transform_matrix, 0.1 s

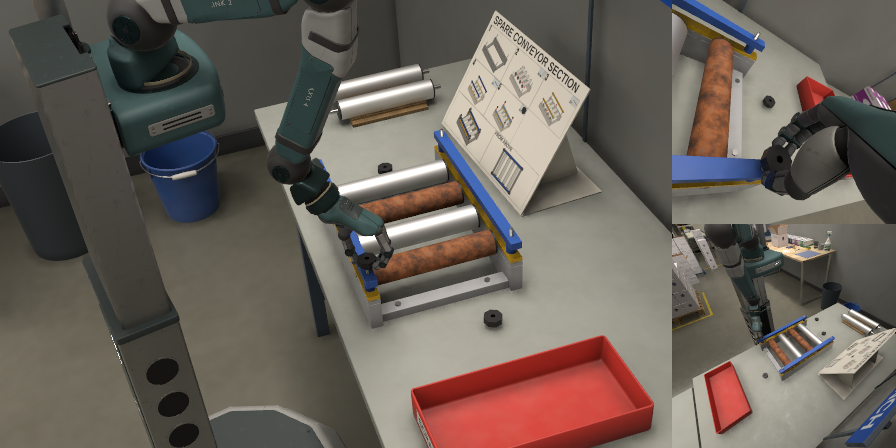R 298 -227 150, 0 0 -100, 69 -72 0, 27, tips 15 26 124, 24 68 125, 7 68 125. Base. Camera -205 -1425 1220, 28 75 -60, 89 -44 -12
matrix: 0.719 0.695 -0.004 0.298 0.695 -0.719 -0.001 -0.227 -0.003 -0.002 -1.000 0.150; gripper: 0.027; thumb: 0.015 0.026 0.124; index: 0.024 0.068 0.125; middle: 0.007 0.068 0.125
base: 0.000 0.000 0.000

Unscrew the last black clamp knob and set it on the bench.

matrix: 0.725 0.688 -0.004 0.297 0.688 -0.725 -0.001 -0.230 -0.003 -0.002 -1.000 0.167; gripper: 0.012; thumb: 0.017 0.046 0.119; index: 0.023 0.059 0.123; middle: 0.006 0.059 0.122
